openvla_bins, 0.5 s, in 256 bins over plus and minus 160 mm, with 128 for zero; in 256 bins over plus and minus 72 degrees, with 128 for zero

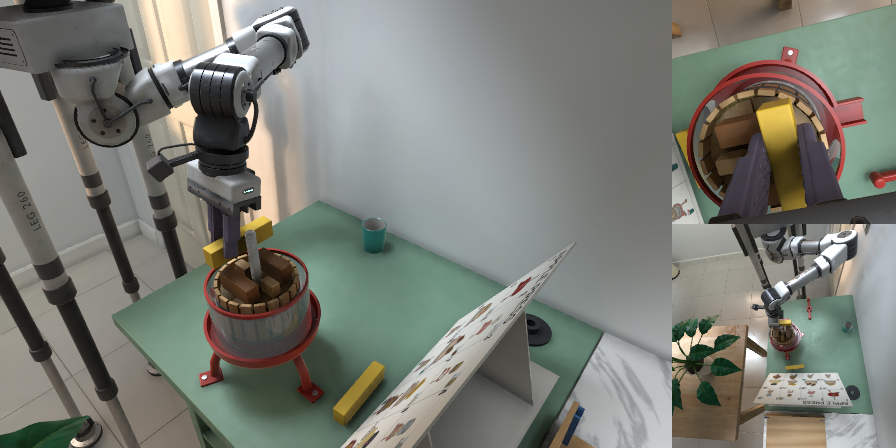R -166 31 665, -9 89 44, -74 -36 57, 21. Base. Camera 646, -2 -83 -55

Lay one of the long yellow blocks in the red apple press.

130 131 128 128 128 128 24 128 128 128
